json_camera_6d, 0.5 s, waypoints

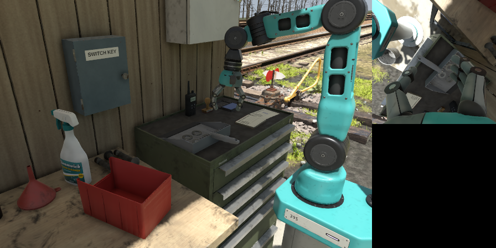R 142 -63 955, -10 94 31, -99 -10 -1, 64, tips 0 -41 122, 19 38 123, 0 38 123, -19 38 123. Camera 585, 0 -92 -40
{"arm": {"position": [0.142, -0.063, 0.955], "rotation": [-0.025, 0.311, -0.950, -0.995, -0.103, -0.008], "gripper": 0.064, "thumb": [0.000, -0.041, 0.122], "index": [0.019, 0.038, 0.123], "middle": [0.000, 0.038, 0.123], "ring": [-0.019, 0.038, 0.123]}}

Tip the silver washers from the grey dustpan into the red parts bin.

{"arm": {"position": [0.146, -0.024, 0.999], "rotation": [-0.913, 0.052, -0.404, -0.393, -0.374, 0.840], "gripper": 0.064, "thumb": [0.000, -0.040, 0.121], "index": [0.019, 0.039, 0.123], "middle": [0.000, 0.039, 0.123], "ring": [-0.019, 0.039, 0.123]}}
